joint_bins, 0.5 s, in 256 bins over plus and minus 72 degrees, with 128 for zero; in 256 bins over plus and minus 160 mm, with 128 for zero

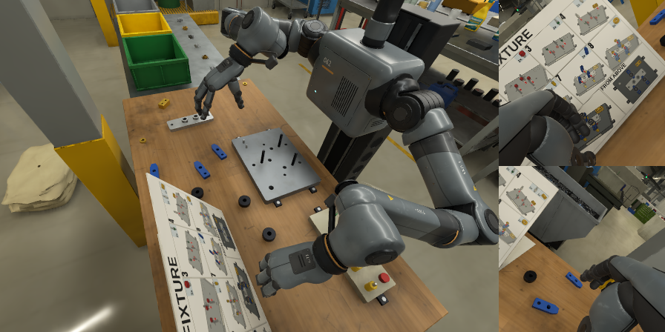R joints 77 57 -55 131 63 -98 85, 506 -41 237, 0 0 -100, 100 0 0, 96, tips 17 -13 122, 29 106 124, 6 107 125, -18 107 121. L joints 4 65 8 118 65 -75 11, 541 393 121, 1 0 -100, -97 23 -1, 21, tips 17 -29 123, 25 -66 124, 6 -67 124, -15 -69 121. Torso joints 604. Base. Camera 685 470 626, -32 -56 -76, -91 42 7

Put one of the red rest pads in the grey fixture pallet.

127 128 128 127 128 129 127 255 128 128 128 128 128 128 128 128 128 128 128 128 130 128 126 127 128 128 128 68 128 128 128 128 128 128 128 128 128 128 128 128 128 53 122 145
